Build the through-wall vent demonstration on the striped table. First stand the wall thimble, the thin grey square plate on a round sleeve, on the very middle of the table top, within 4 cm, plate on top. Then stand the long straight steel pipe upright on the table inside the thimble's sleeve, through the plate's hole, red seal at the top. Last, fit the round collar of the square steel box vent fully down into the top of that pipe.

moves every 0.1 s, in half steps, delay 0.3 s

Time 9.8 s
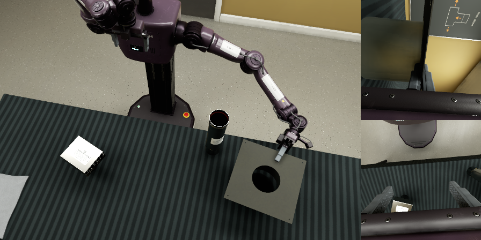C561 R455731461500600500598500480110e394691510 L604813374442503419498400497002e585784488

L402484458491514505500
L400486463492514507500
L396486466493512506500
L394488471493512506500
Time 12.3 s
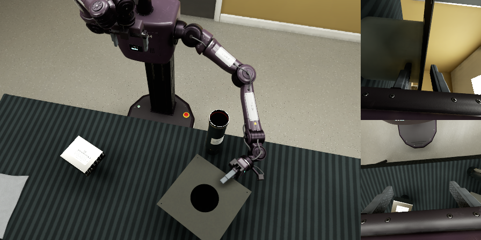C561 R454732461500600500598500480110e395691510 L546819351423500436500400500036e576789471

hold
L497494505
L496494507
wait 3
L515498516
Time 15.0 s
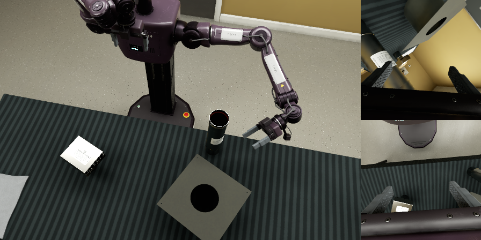C561 R454732461500600500598500480110e395691510 L574795389416531455515433427110e589752495

L485470550532496518500
L481472549533496520500
L477470550531494520500
L472468546529494521500
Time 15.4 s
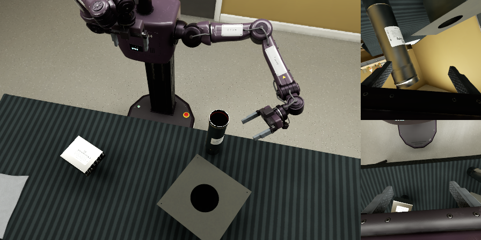C561 R455732461500600500598500480110e395691510 L573789400412530462523457413110e590749503

L469470542526494519500e498510551
L472476533519494515500
L480482523512496511500
L489490512
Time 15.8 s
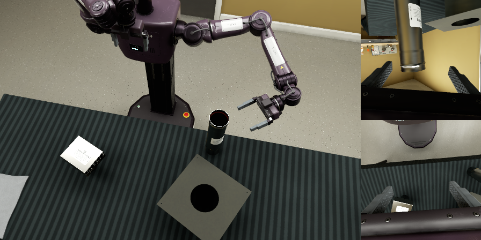C561 R454732461500600500598500480110e395691510 L568782411410525465533487406110e590747514

L495496506502500501500
hold
hold
L480500495
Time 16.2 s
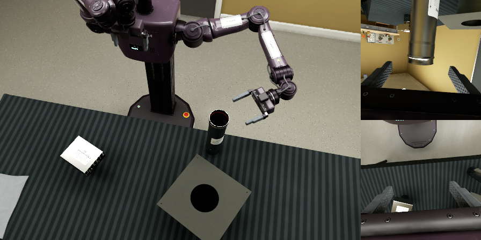C561 R454732461500600500598500480110e395691510 L564779416409520464536499407110e589750521

L461504488
L447510482
L439512478
L437510477
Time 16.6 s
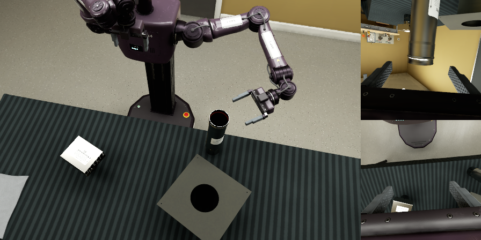C561 R455732461500600500598500480110e395691510 L563779415409520465536500407110e589749521

L438510479
L438510481
L438510481499500498500
L447508484
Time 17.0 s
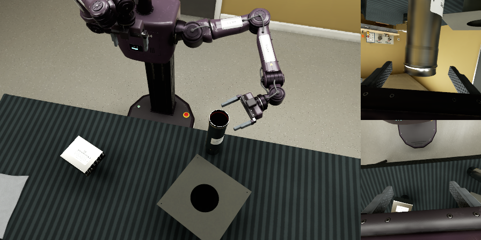C561 R454732461500600500598500480110e395691510 L550781410409520465536500407110e590750518

L461506488
L479502494
L492500500
hold
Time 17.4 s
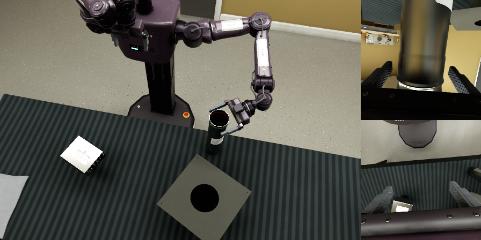C561 R454732461500600500598500480110e395691510 L538784405409521465536500407110e591751513

L499498504498500501460
L499498502498500501460
L499498502500500500460
hold
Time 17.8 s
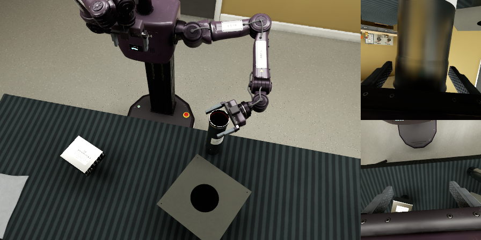C561 R454732461500600500598500480110e395691510 L535785404409521465536500407110e591751512

L499498502500500500460
L499498502500500500472
hold
hold
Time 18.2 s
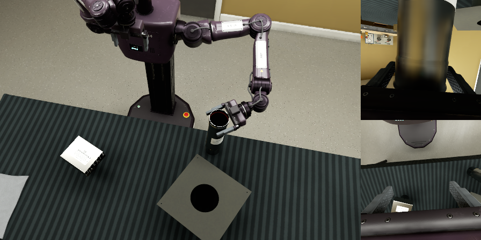C561 R454732461500600500598500480110e395691510 L535785404409521465536500407090e591752512

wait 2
L499478502
L497454503
L497426505
L497408505
